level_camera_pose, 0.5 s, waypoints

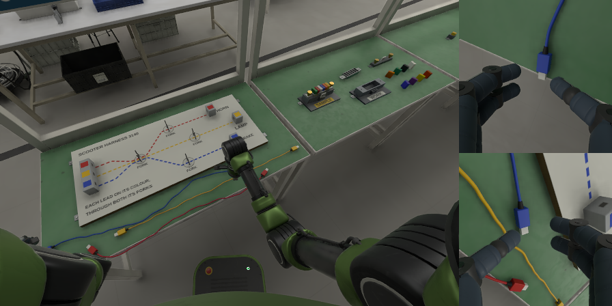R 20 812 443, -3 86 50, -13 -50 85, 31, tips 0 -25 145, 12 24 147, -12 24 147. L -728 811 87, -26 92 28, 56 38 -74, 31, tips 0 24 145, 12 -24 147, -12 -24 147. Base. Camera 901, 0 84 54, 100 0 0
R505703361497586550487450585031t500500500i500500500m500500500 L318703272474592528556538426031t500500500i500500500m500500500 B500500500

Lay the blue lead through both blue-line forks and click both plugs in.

R504716365499596526488474596031i500500499m500500499 L316716275487599511560517422031
